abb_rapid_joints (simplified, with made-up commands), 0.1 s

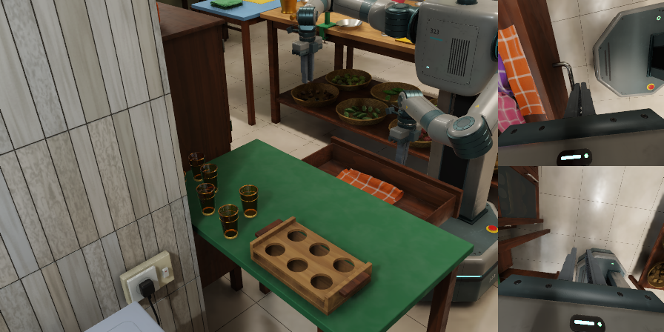R joints 87 106 -83 138 -86 92 -57, 291 -510 867, 0 0 -100, -100 1 0, 22. L joints 72 10 -107 131 58 -90 34, 335 -10 667, 9 0 -100, -100 1 -9, 3. Torso joints 588. Base. Camera 1695 837 1648, -53 -67 -52, -76 65 -7
T_ROB_R: MoveAbsJ [87.1,105.6,-82.8,137.6,-86.2,92.1,-57.4], v10, fine, tool0;
T_ROB_R: g_MoveTo 21.9;
T_ROB_L: MoveAbsJ [71.5,10.3,-107.4,130.7,58.2,-90.0,33.6], v10, fine, tool0;
T_ROB_L: g_MoveTo 3.0;
Set_torso [587.6];
Set_base [0.0,0.0,0.0];

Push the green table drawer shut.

T_ROB_L: MoveAbsJ [73.4,12.3,-106.3,126.2,59.7,-87.1,27.4], v200, fine, tool0;
T_ROB_L: g_MoveTo 7.0;
Set_base [0.1,0.0,0.0];
